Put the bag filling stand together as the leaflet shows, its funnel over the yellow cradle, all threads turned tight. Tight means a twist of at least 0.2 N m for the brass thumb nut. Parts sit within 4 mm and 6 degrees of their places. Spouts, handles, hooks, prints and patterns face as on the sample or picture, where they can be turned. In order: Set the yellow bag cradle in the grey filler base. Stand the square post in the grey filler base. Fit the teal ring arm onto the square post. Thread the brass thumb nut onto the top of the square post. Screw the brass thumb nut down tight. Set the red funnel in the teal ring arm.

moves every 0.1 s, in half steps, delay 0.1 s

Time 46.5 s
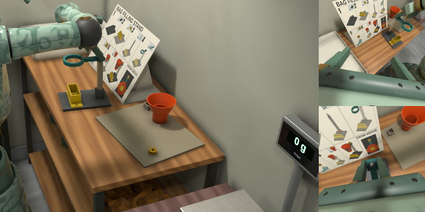C532 R462706663554582518533500405028e457647586 L388677735572563472461504408110e292674718

hold
hold
R498494498
R492478497
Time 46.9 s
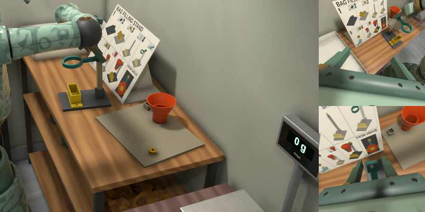C532 R462706663554582518533500405049e457647586 L388677735572563472461504408110e292674718

R485460491
R491450473500500502500
R507452449498498502500
R532474429498498504500
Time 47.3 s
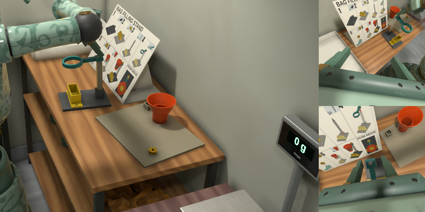C532 R461698659554582519533500406049e458642584 L388677735572563472461504408110e292674718

R551496417498496504500
R562512412496496504500
R564518410495494507500
R560524410493492509500
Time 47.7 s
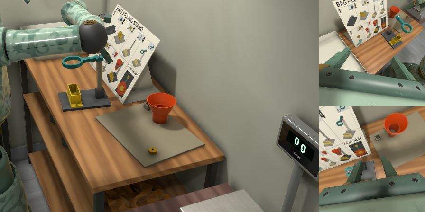C532 R471698642551584519536499407049e463641566 L388677735572563472461504408110e292674718

R558530412493490511500
R556534414491488511500
R557538416489486513503
R555542417490482517500
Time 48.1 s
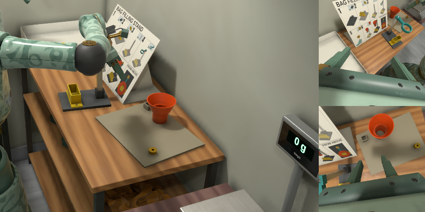C532 R485706622541590517544497410049e464649540 L388677735572563472461504408110e292674718

R553546417488482517500
R553548417488480517500
R551550419486480519500
R551552419486478519500
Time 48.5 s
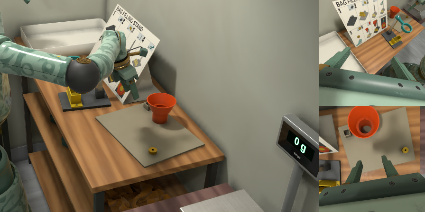C532 R496716605526596513557496418052e461655528 L388677735572563472461504408110e292674718

R551554419486478519500
R551554419486478519500
R549552419486478519500
R545550424486480519500
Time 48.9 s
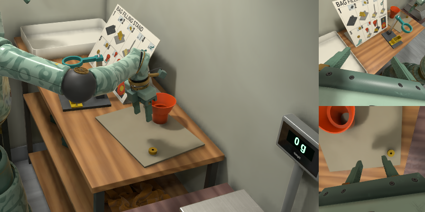C532 R506727588510599507570498428052e459660526 L388677735572563472461504408110e292674718

R544546430488482517500
R535534445489484513500
R525524462493488509500
R510512481
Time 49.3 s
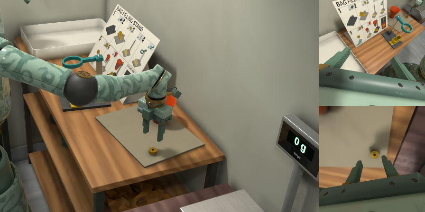C532 R513734577499600500577501436052e460664530 L388677735572563472461504408110e292674718

R503502494498498500500
hold
hold
hold
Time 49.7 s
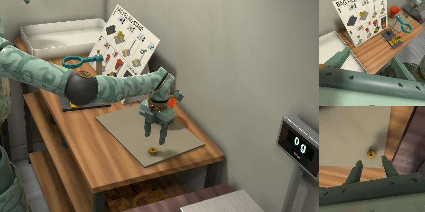C532 R514735576498600499578501437052e460664531 L388677735572563472461504408110e292674718

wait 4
R498514500500498498500
R496530500502496498500
R494546501502496498500
R496550500
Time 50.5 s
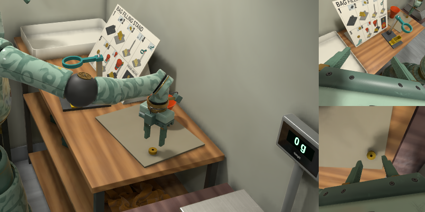C532 R514740576499600500579501439052e460667531 L388677735572563472461504408110e292674718

R498546502500498498500
R500534502
R500520500
R500510498
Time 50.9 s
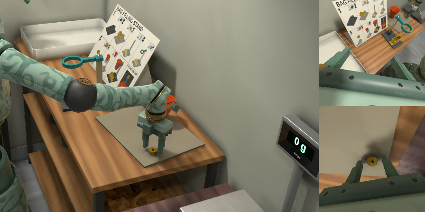C532 R513748576500600500580500439052e459671533 L388677735572563472461504408110e292674718

hold
hold
R500500500500500500460
R500500500500500500460
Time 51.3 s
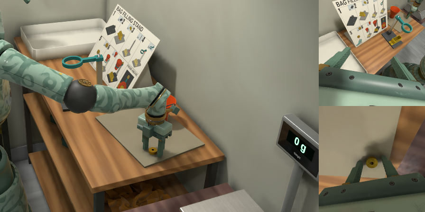C532 R513749576500600500580500439051e459672533 L388677735572563472461504408110e292674718

R498500500500500500463
hold
hold
hold
R498478500
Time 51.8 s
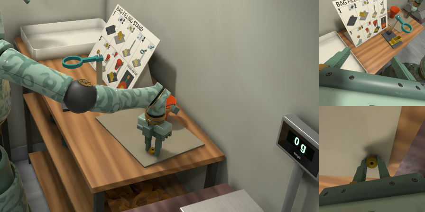C532 R513749576500600500580500439028e459672533 L388677735572563472461504408110e292674718

R496456504500498500500
R488438521502494502500
R474434541500488504500e508464499
R462438564501482506500e511464515
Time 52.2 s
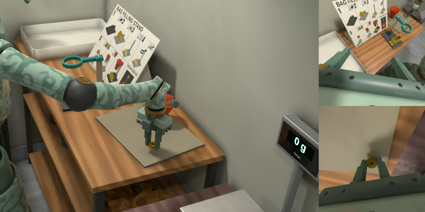C532 R512742578500600500581500441028e459668531 L388677735572563472461504408110e292674718

R453448579501478506500
R448454585501476508500
R448454585501476508500
R448454585501476506500
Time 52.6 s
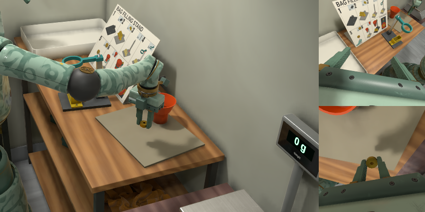C532 R503731593496600500588503453028e462662536 L388677735572563472461504408110e292674718

R448454585501478506500
R449454583501478506500
R448454585501476508500e508472562
R448454585501476506500
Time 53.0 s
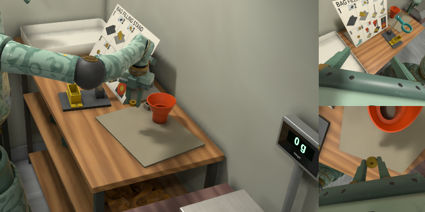C532 R493721610492600499595508469028e464659546 L388677735572563472461504408110e292674718

R449454583501476506500
R449454583501476506500
R449454583501476506500
R448456585501478506500
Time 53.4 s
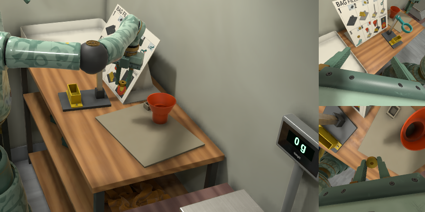C532 R482712628488599498598512486028e464653561 L388677735572563472461504408110e292674718

R448454585501478506500
R447454583501476506500
R449454583503476506500
R453456579503478506500e466498586
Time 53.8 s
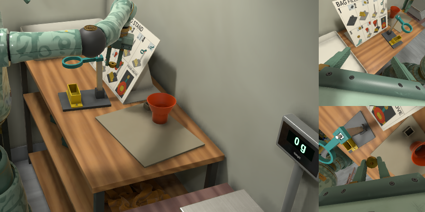C532 R470701647483598495598517505028e459648582 L388677735572563472461504408110e292674718

R456460570501480506500e459504580
R465470555500484504500
R475478538500488502500
R488488519
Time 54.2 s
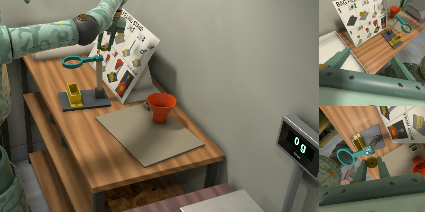C532 R463695660480598493596520516028e453648594 L388677735572563472461504408110e292674718

hold
hold
hold
hold
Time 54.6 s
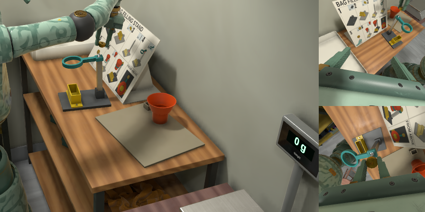C532 R461693662480598493596521519028e451647597 L388677735572563472461504408110e292674718

R496508498
R494516499502500498500
R494520499
R494516499
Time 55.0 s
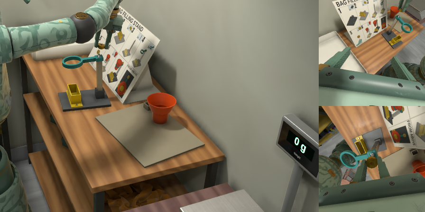C532 R460696662481598494596520519028e451648596 L388677735572563472461504408110e292674718

R496518498500500498500
R498520498
R498518498
R500514498
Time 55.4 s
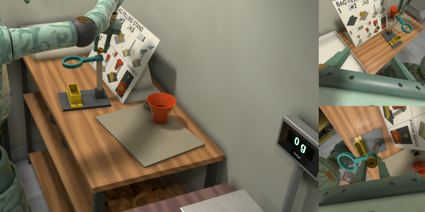C532 R460700662482598493596519519028e452651595 L388677735572563472461504408110e292674718

R496508498
R492506497500500498500
R492506497503500490500
R498502498508500479500
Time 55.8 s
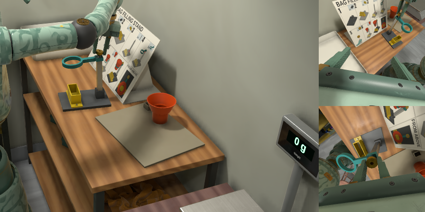C532 R459701662484598494597517519028e452652595 L388677735572563472461504408110e292674718

R498500498510498475500
R500502500510500475500
R500504500505500486500
R500506500501508494500
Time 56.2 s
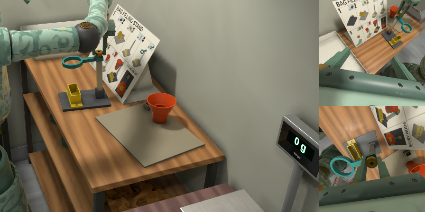C532 R459702662501600501598498520028e456653589 L388677735572563472461504408110e292674718

R500506500500544500500
R500506498502582500500e504474496
R500506498502604502500
R500506498502610502500
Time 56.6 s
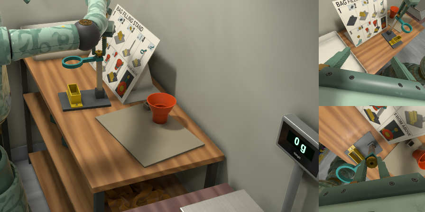C532 R459702662502600501598498482028e456651589 L388677735572563472461504408110e292674718

R500506498500610502500
R500506498500612502500
R500506498502612502500
R500506498502610502500e496468500
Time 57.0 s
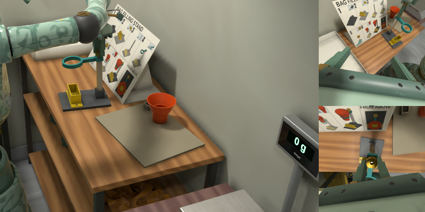C532 R459702662502600500557499418028e456644589 L388677735572563472461504408110e292674718

R500506498502610502500
R500506498502610502500
R500506498502612502500
R500506498500612502500e487466511
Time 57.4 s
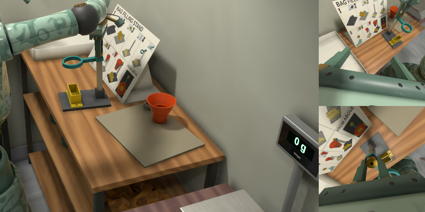C532 R459702662502600501482501402028e455638589 L388677735572563472461504408110e292674718

R500504500500610502500
R500504500502610502500
R500504498502610502500e485466509
R500504498502610502500e489478509
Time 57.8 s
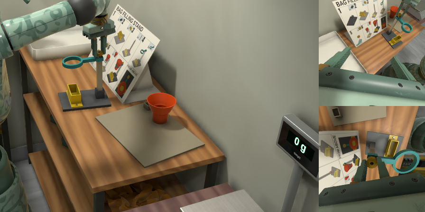C532 R459703662502600501418502443027e452631591 L388677735572563472461504408110e292674718

R498504500502612502500e493488507
R498504500502610502500e497498506
R500504500502610502500e498500502
R500504500502610502500e498500502
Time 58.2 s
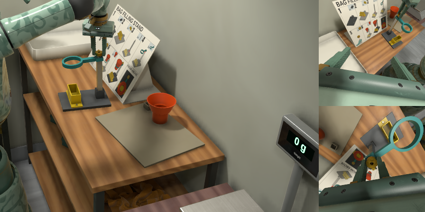C532 R459703662502600500401502517027e451627592 L388677735572563472461504408110e292674718

R498504500502612502500e498500502
R498504500502612502500e500504502
R498504500502610502500e502506500
R498504500502610502500e500504500
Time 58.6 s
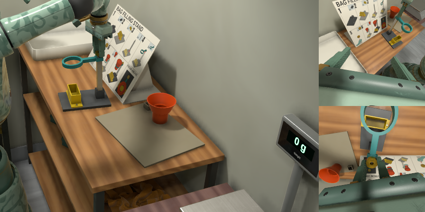C532 R459703662502600500443501582027e450627592 L388677735572563472461504408110e292674718

R498504500502610502500e500502500
R498504500502610502500e500504502
R500504500502612502500e498500502
R500504500502604502500e498498502
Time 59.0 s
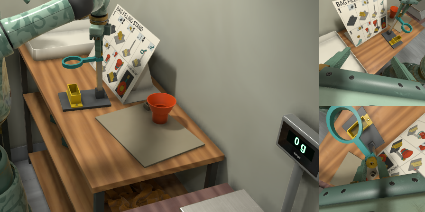C532 R459703662502600500527499596027e450627592 L388677735572563472461504408110e292674718

R498504500502566502500
R498504500502528500500
hold
hold
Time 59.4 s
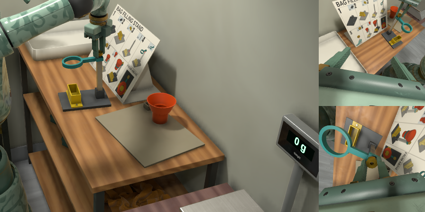C532 R459703662502600500554499584027e450626592 L388677735572563472461504408110e292674718

R500504500500496500515
R500504500500486500500
R500502500500450500500
R498498500498412500500
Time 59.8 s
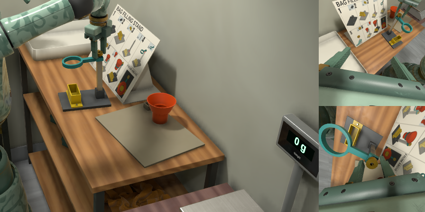C532 R459703662502600500547499588042e450627592 L388677735572563472461504408110e292674718

R498500500498392498500
R500500500498390498500
R500500500498390500500
R500498498498390500500
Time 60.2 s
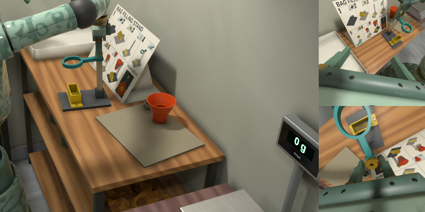C532 R459703662502600500473500596042e453633590 L388677735572563472461504408110e292674718

R500500498498388498500
R500500500498388498500
R498500500498390498500
R500500500498390498500
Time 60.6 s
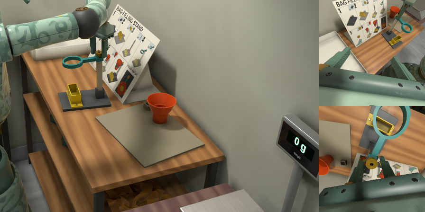C532 R459703662501600501412501548042e455641589 L388677735572563472461504408110e292674718

R500500498498388498500
R500500498496388498500
R500500498498388498500
R498500500498390500500
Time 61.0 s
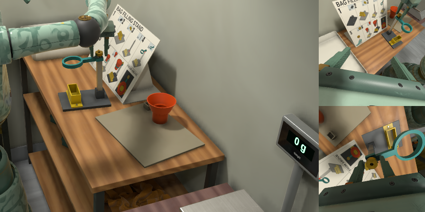C532 R459703662502600500404502470042e456647589 L388677735572563472461504408110e292674718

R500500500498390498500
R498498500498388498500
R498498500498388498500
R498500500498388498500
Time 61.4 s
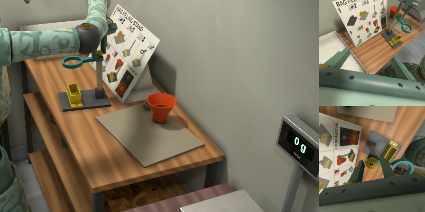C532 R459703662502600500455501411042e456654589 L388677735572563472461504408110e292674718

R500500500498390498500
R500500498498388498500
R498498498498388500500
R498500500498388500500
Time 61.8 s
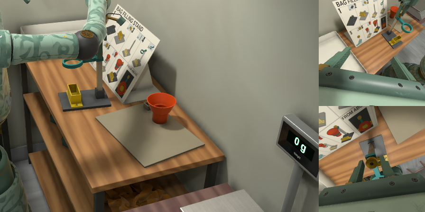C532 R459703662502600501533500405042e455660590 L388677735572563472461504408110e292674718

R500500500498390498500
R500500500498390498500
R500498500498388498500
R500498500498396498500
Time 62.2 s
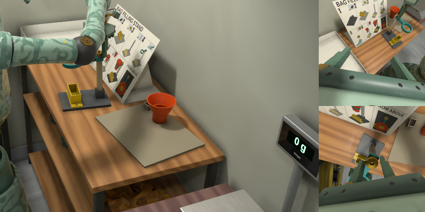C532 R459703662501600500590499457042e453665591 L388677735572563472461504408110e292674718

R500500498498434500500
R500500498500474500500
R500500500500496500500
hold
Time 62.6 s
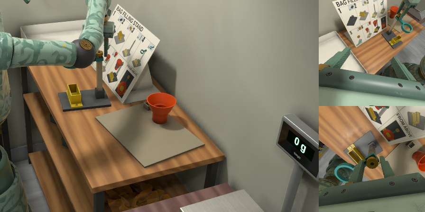C532 R459703662502600501600499496042e452668592 L388677735572563472461504408110e292674718

hold
R498498498500504500483
R498498498500514500500
R500498498502550500500
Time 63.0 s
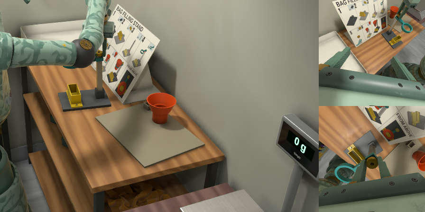C532 R459703662502600500600498491029e452668592 L388677735572563472461504408110e292674718

R498500500502586500500
R500500500502604500500
R500500498502608500495
R500500498502610500500
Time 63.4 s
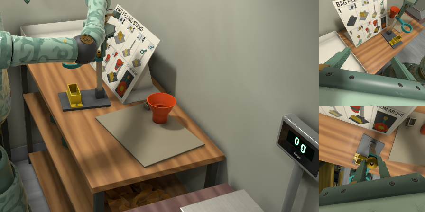C532 R459703662502600500579499439029e453664591 L388677735572563472461504408110e292674718

R500500498502610502500
R500498498502610502500
R500498498502610502500
R500498498500610500500
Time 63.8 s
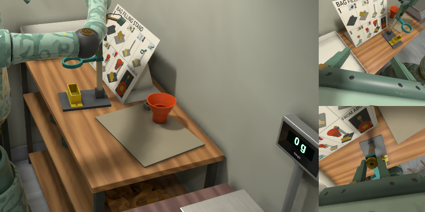C532 R459703662502600501511501401029e455658589 L388677735572563472461504408110e292674718

R498498498500608500500
R498498498502608502500
R500498498502608502500
R500498498502610502500
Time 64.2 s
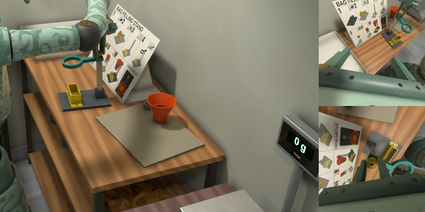C532 R459703662502600501438502421029e456651589 L388677735572563472461504408110e292674718

R498498498502610502500
R498498498502610502500
R498498498502610502500
R498498498502610502500
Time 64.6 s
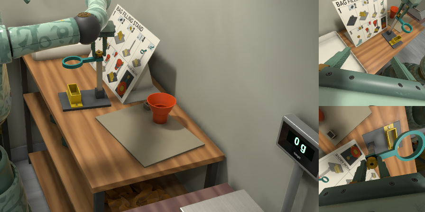C532 R459703662502600501401502488029e456645588 L388677735572563472461504408110e292674718

R498498500502608502500
R498498500502608502500
R498498500502610502500
R498498498502610502500
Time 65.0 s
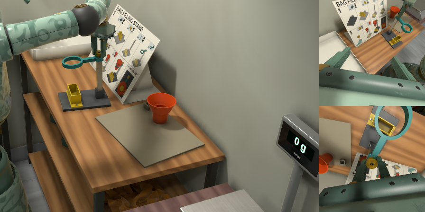C532 R459703662502600500427501569029e454637590 L388677735572563472461504408110e292674718

R498498498502610502500
R498498498502610502500
R498498500502608502500
R498498500502608500500
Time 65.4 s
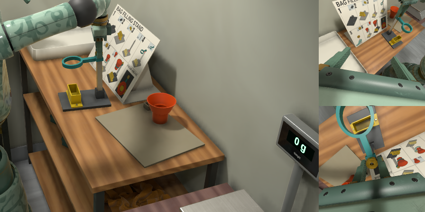C532 R459703662501600500497500600029e452631591 L388677735572563472461504408110e292674718

R498498500502602500500
R498498500502566500500
hold
hold
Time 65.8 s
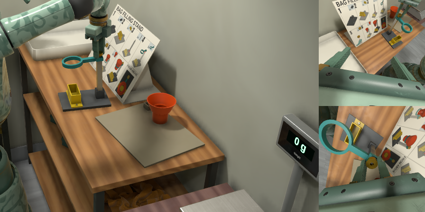C532 R459703662502600500544499590029e450627592 L388677735572563472461504408110e292674718

R500498498500500500500
R500498498500500500513
R500498498500496500500
R498498498500486500500
R498498500500450500500
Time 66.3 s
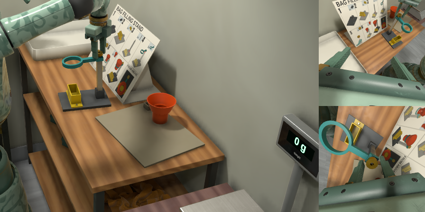C532 R459703662502600500543499590042e450627592 L388677735572563472461504408110e292674718

R500500500498412500500
R502500498498392498500
R500500498498390498500
R498498500498390498500
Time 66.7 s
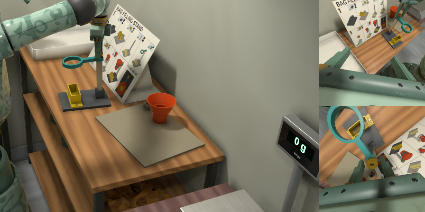C532 R459703662502600500492500600042e453632591 L388677735572563472461504408110e292674718

R500498500498388498500e508526499
R502498500498388498500
R500500498496388498500
R498500498496388498500
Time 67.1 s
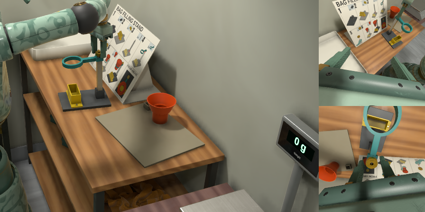C532 R459703662502600501417501556042e455640589 L388677735572563472461504408110e292674718

R500500500498390500500
R500498500498390500500
R500498498498390498500
R498500498498388498500
